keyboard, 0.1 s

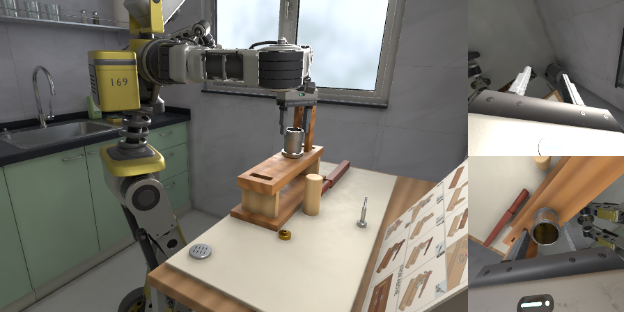R 185 205 882, 0 100 0, -92 0 -40, 68. L -70 78 1422, 33 90 27, 88 -40 25, 58. Camera 421, 0 31 95, 100 -1 0

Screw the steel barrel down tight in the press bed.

R> f1 q1
